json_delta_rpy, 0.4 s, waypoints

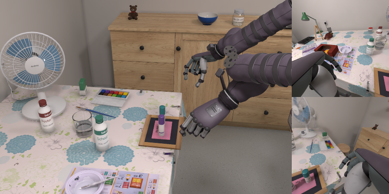R 596 -235 190, 32 27 -91, 66 -75 1, 38, tips 15 4 139, 15 79 140, 7 35 80, -9 32 70, -22 31 63. L 577 114 195, 27 -31 -91, -75 -66 0, 37, tips 15 -5 139, 15 -79 141, 7 -35 79, -9 -32 70, -22 -31 63. Camera 586 896 785, 16 -84 -52, -99 -17 -2

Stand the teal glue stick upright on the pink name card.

{"right": {"position": {"x": -16.7, "y": -11.5, "z": 4.1}, "rotation": {"roll": -0.4, "pitch": 0.4, "yaw": -0.6}, "thumb": {"thumb_x": -0.1, "thumb_y": -0.2, "thumb_z": 0.0}, "index": {"index_x": 0.0, "index_y": 0.1, "index_z": 0.0}, "middle": {"middle_x": 0.0, "middle_y": 0.0, "middle_z": 0.1}, "ring": {"ring_x": 0.0, "ring_y": 0.0, "ring_z": 0.1}, "little": {"little_x": 0.0, "little_y": 0.0, "little_z": 0.1}}, "left": {"position": {"x": 0.2, "y": 0.3, "z": -0.1}, "thumb": {"thumb_x": 0.0, "thumb_y": -0.6, "thumb_z": 0.0}, "index": {"index_x": 0.2, "index_y": 0.6, "index_z": -0.1}, "middle": {"middle_x": 0.0, "middle_y": -0.2, "middle_z": -1.1}, "ring": {"ring_x": 0.0, "ring_y": 0.0, "ring_z": 0.1}, "little": {"little_x": 0.0, "little_y": 0.2, "little_z": -0.2}}}
